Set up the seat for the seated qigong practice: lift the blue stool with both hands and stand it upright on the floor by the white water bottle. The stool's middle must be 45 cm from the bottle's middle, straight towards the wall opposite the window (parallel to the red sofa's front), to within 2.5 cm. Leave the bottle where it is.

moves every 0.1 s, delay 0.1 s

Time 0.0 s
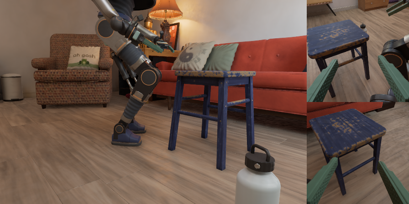C509 R509481510585551513511508401080e421394524 L524472617526540412405496470080e450407664

hold
R501499500 L502501500502501499500
R502499499501501500500 L504501500504501496500
R504497498503503499500 L509503500509503491500
R506494497505505498500 L514504499514505487500
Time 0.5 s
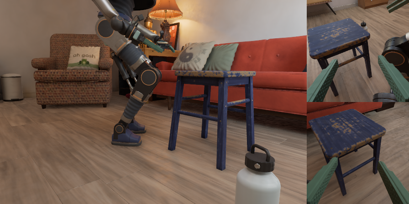C509 R510481510586550513509510401080e421394524 L525473617527544414404504472080e450407664

R508492496507506498500 L520505499518507482500
R510491495508507498500 L524504499521508478500
R512490495509507498500 L525502499521508475500
R512489495509508497500 L525499500521508474500
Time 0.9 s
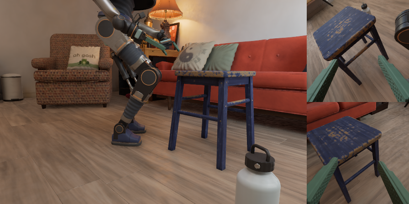C509 R514477508588546510500521402080e422394524 L535475617534558426409540489080e451408663

R512489495510508497500 L526497501521508473500
R512489495510508497500 L526496501519508473500
R512489494510508497500 L526494501519508473500
R512489494510508497500 L526492503519507473500
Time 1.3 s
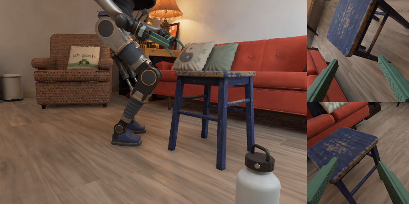C509 R520472505591541505489536407080e422395524 L547473617551561439433572517080e451408662

R512489494509507497500 L525490503518507473500
R512489494509507496500 L526489503518508472500
R512489494510507496500 L526487503519509472500
R512488495510507496500 L526486502518509473500
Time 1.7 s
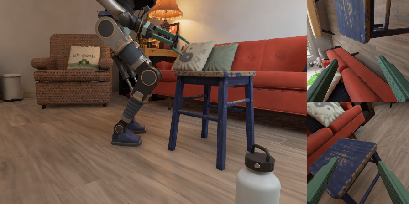C509 R525467503593536501482550415080e423396525 L558468618568552448470584545080e454409667

R512488495510507496500 L525484500518509473500
R512489495510507496500 L525484499518509473500
R512490494510507496500 L523484499519509473500
R512490494509507496500 L521485501519509474500
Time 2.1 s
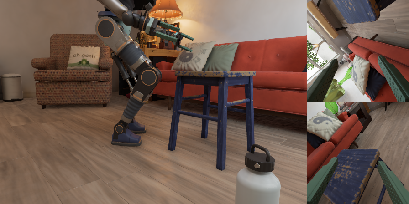C509 R530462501595530496477563426080e424397525 L569462618579536450511572569080e470407685

R512489494509506496500 L521483497519510473500
R511489494509506496500 L521483494518511473500
R511489494509506496500 L519484492518511474500
R511489495510506495500 L518485491519512475500
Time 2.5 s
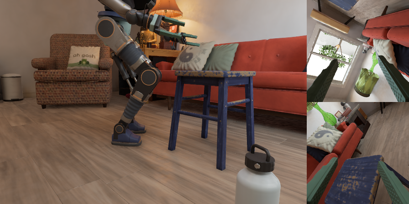C509 R535458498596525491475574438080e426398526 L578454616582517445546538580080e486404690

R511489495509505495500 L516486489519512475500
R512489495509505495500 L516486488519512475500
R512490495509506495500 L514488487519513475500
R511490495510506495500 L513489486520514475500
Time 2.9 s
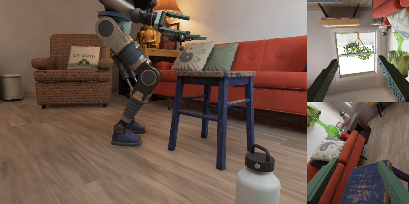C509 R540453496597519486476584451080e428400528 L584448610574505433567493574080e497402689

R511489494509505495500 L512490486520514476500
R511489494509504495500 L511491486519514477500
R511489494509505495500 L511492486519516476500
R511490495509505495500 L510493487518516477500
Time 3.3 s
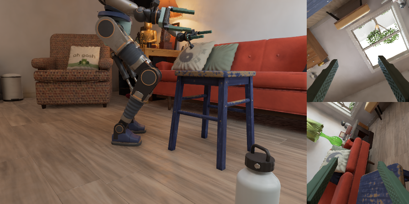C509 R545448493597514481480592465080e431402528 L589445604558502419570448549080e510398686

R511490495509504494500 L509493489518517478500
R511489495508504494500 L508493490519517478500
R510490495508504495500 L508493492518518478500
R510490495509504495500 L507493494517519478500
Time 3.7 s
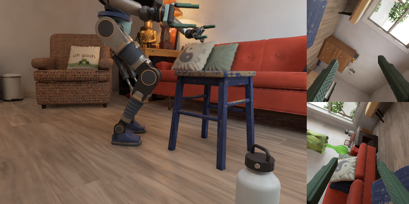C509 R550444491597509477486597479080e434404530 L593442600537509408555417514080e522391683

R511490495509504494500 L508492498517519479500
R510490495508504494500 L508491501517519480500
R509491495507503495500 L506490504516519482500
R509491495506503495500 L506489506515518484500
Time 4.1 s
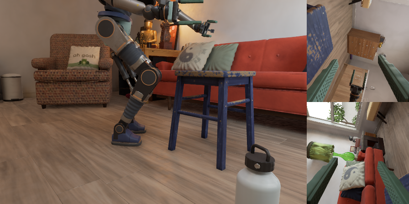C509 R554440489596504472494599492080e438406531 L596438600515525404526406479080e533382680

R508492496505502495500 L506489508513515486500
R506494497505502496500 L505490508510513489500
R504496498504501498500 L503492507507509492500
R503498499502501499500 L502494503505506495500
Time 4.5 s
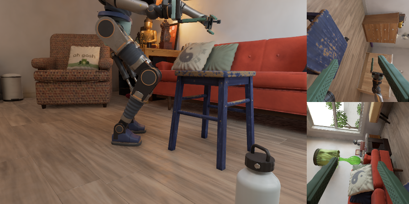C509 R557437487595501470499600499080e440407532 L598433603502539408503408462080e539374679

R501499500 L501498502
R500500500 L500499500501501499500
R500500500500500500500
hold
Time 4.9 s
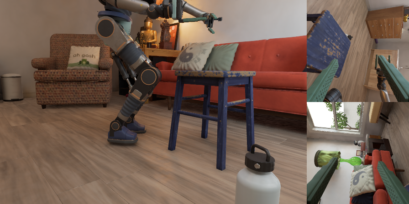C509 R557437487595500469500600500080e441407533 L598433604500541409500409459080e539372679

R500500500
R500501500 L500501500
R500504500e499504497 L500505500e501503498
R500509500e499509497 L500509500e501508498
R500513500e499513499 L500512500e501513500
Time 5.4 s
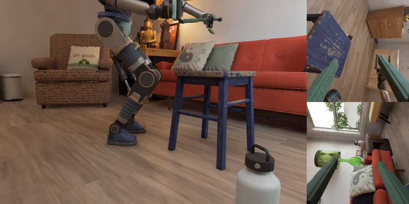C509 R557439487595500469500600500080e440409532 L598435604500541409500409459080e540374678

R500516500e500517500 L500516500e500517500
R500520500e500520500 L500521500e500520498
R500524500e502521500 L500524500e500522496
R500525500e502521500 L500524500e500523495
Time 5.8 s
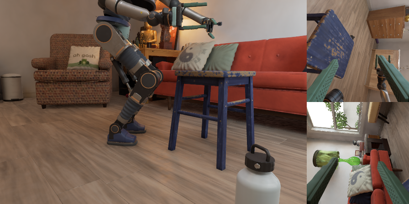C509 R557448487595500469500600500080e441417532 L598444604500541409500409459080e540383677

R500521500e501520500 L500521500e500521498
R500519500e500520500 L500520500500500500500e500519500
R500519500e499520500 L500520500e501520500
R500520500e500520500 L500519500e500520500
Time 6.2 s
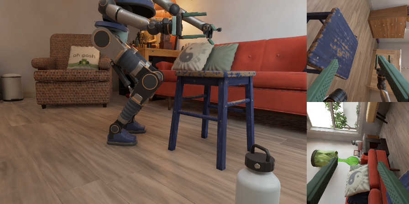C509 R557457487595500469500600500080e441426532 L598453604500541409500409459080e540392677

R500519500e500520500 L500518500e500519500
R500520500e500520500 L500520501e500520499
R499520500e500520500 L501520501e500519499
R500519500e500520500 L500519500e500519500
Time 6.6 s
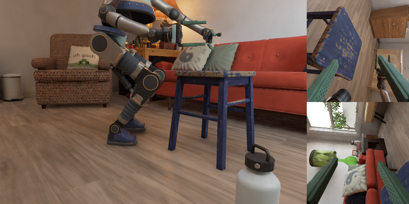C509 R557465487595500469500600500080e441434532 L598462604500541409500409459080e540400677

R500519500e500520500 L500518499e500519501
R500520500e500520500 L500521500e500521499
R500520500e500520500 L500521500e500521499
R500520500e500520500 L500520500e500520500
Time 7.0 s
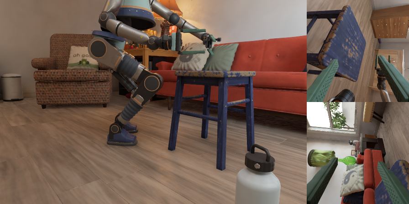C509 R557474487595500469500600500080e441443532 L598471604500541409500409459080e539409677

R500519500e500520500 L500518500e500519501
R500519500e500520500 L500518500e500519501
R500518500e499520500 L500518500e501518501
R500520500e500520500 L500520500e501520500
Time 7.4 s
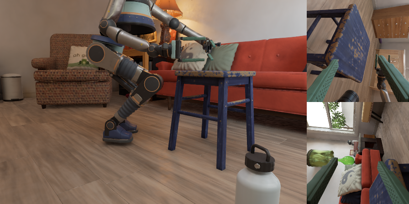C509 R557482487595500469500600500080e441452532 L598479604500541409500409459080e540417677

R500521500e500520500 L500521500e500521499
R500521500e500520500 L500521500e500521498
R500520500e500520500 L500521500e500520499
R500519500e500520500 L500520500e500520500
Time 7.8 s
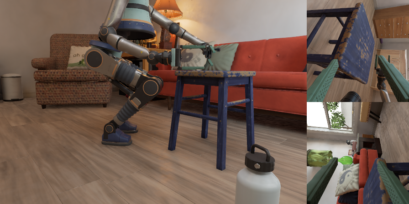C509 R557491487595500469500600500080e441460532 L598488604500541409500409459080e540426677

R500519500e499520500 L500518500e500519501
R500519500e499520500 L500518500e500519501
R500520500e500520500 L500520500e500520500
R500520500e500520500 L500520500e500520500
